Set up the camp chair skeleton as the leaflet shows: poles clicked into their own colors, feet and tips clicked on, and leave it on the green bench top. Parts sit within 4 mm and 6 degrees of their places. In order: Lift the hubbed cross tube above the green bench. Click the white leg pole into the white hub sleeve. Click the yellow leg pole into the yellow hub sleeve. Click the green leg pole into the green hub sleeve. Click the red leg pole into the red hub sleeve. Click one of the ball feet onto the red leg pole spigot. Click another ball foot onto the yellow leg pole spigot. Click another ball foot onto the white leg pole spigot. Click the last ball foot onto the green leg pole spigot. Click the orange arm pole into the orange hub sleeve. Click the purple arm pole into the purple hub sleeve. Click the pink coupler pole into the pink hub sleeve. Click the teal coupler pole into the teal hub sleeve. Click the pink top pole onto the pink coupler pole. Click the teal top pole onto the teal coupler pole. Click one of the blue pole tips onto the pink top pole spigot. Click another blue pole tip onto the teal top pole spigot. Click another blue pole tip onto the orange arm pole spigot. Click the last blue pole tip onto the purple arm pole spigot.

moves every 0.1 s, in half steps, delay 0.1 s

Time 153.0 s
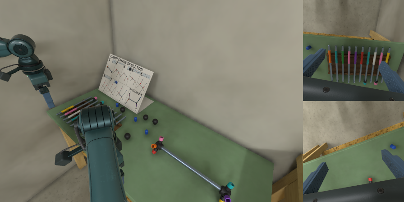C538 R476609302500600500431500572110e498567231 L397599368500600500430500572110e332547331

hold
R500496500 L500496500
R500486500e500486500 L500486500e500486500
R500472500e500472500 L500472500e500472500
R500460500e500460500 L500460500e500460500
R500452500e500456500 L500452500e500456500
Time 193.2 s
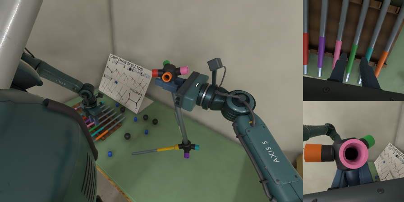C538 R510551346419505558556481581018e566571244 L430658389499600500582500442028e373557379

L500532500
L500518500500500500472
L500508500
hold
hold
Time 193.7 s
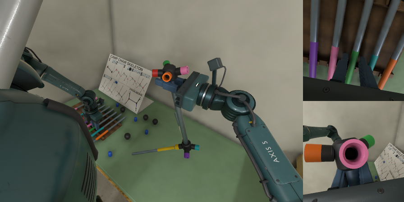C538 R510551346419505558556481581018e566571244 L430665389500600500582500442014e376559380

hold
hold
L500496500
L500484500
L500468500501500498500
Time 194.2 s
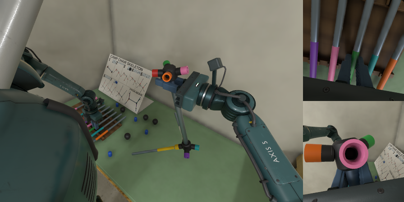C538 R510551346419505558556481581018e566571244 L430664389500600500582500442011e375558380

L506446501500500496500
L516428503498500490500
L543416512493500472500
L567414518489500453500
L585414525486498440500
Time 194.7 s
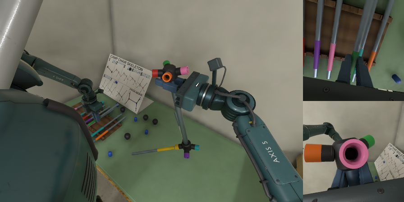C538 R510551346418505558556481581018e566571244 L439645391519598496580482443011e367551374

L593416529486498436500
L595416529487498434500
L594414531487498434500
L592414530486498436500
L588416529486498436500
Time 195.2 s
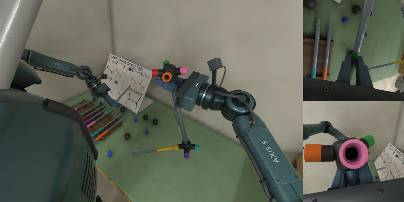C538 R510551346419505558556481581018e566571244 L463623399570570485556434450011e366550374

L585416527488498437500
L581414525487498439500
L574410513486498436500
L562402492486498431500
L543396465486498427500e512512508
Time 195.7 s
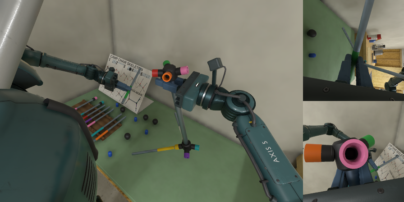C538 R510551346419505558556481581018e566571244 L483599402596517480509408461011e373555379

L523394438484498426500e505508503
L509392420484498426500e504508502
L502398417486500431500
L499400418486500431500
L496400414485500429500
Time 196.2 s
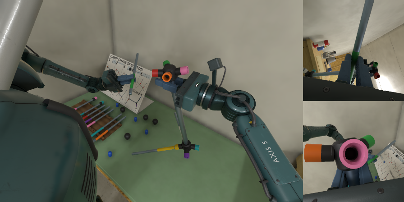C538 R510551346419505558556481581018e566571244 L487572384587454484451417473011e375558380

L494400415485500429500
L492406419486500431500
L492420432488500441500
L493442450491500458500
L495462469495500473500
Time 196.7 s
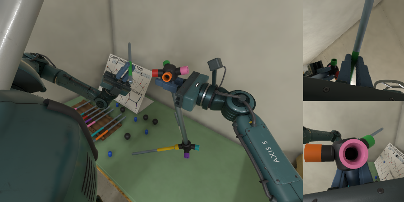C538 R510551346419505558556481581018e566571244 L485550366550414494414452481011e389570384

L496484485497500488500
hold
hold
L512494503
L528486511
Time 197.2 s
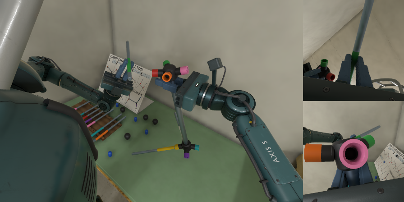C538 R510551346418505558556481581018e566571244 L485547364545411495412457481011e391572384

L548476521e539500512
L563470530e551500513
L572464534500498500500e558502512
L575464533e561502511
R501500498500500500500 L569468528
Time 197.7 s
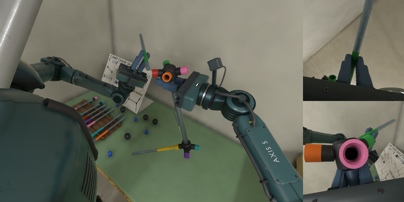C538 R510551346419505558556481581018e566571244 L501539371544410495412458480011e405572387

L558474519
L538484500
L520494485
L508502479
L503504479
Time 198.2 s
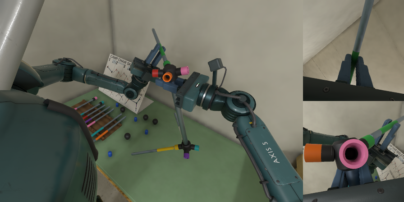C538 R510551345418504558556481581018e566572243 L511536371545411495412457480011e413573388

L502502486
L502502486
L502502487
R497498505
hold
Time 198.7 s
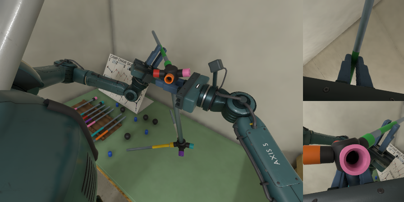C538 R510551345418504558556480581018e566572243 L511536370545411497412457480011e414574387

hold
L499502497
L496502503
L495502511504502502500
L495500515504502502500
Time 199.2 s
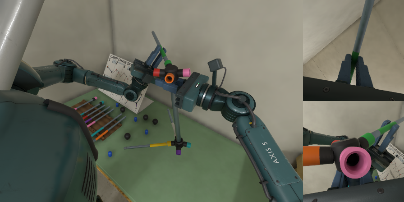C538 R510551346418504558556481581018e566572244 L511536371545411495412457480011e413574388

L498500510
hold
hold
L501498498499498497500
L501498494497498496500
L502500490
